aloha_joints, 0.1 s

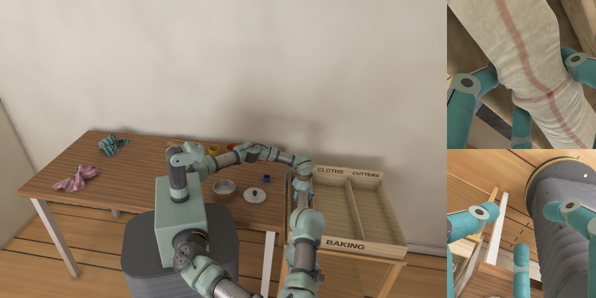R joints 125 60 -96 120 -108 128 38, 365 -291 1041, -1 0 -100, -94 35 1, 49, tips 0 -32 146, 28 16 147, -28 16 146. L joints 91 26 -110 50 -103 89 -30, 647 279 783, 0 0 -100, 90 -44 0, 26, tips 0 44 146, 8 -7 146, -8 -4 146. Torso joints 267. Base. Camera 59 -778 1880, 14 82 -55, 98 -18 -2
[1.583, 0.461, -1.919, 0.877, -1.799, 1.561, -0.527, 0.18, 0.000, 0.044, 0.146, 0.008, -0.007, 0.146, -0.008, -0.004, 0.146, 2.177, 1.045, -1.670, 2.102, -1.878, 2.228, 0.662, 0.35, 0.000, -0.032, 0.146, 0.028, 0.016, 0.147, -0.028, 0.016, 0.146, 0.267, 0.000, 0.000, 0.000]

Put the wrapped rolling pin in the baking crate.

[1.571, 0.461, -1.916, 0.874, -1.801, 1.546, -0.522, 0.19, 0.000, 0.020, 0.139, -0.019, 0.010, 0.124, 0.020, 0.011, 0.124, 2.177, 1.046, -1.670, 2.103, -1.877, 2.227, 0.663, 0.35, 0.000, -0.032, 0.146, 0.028, 0.016, 0.147, -0.028, 0.016, 0.146, 0.267, 0.000, 0.000, 0.000]
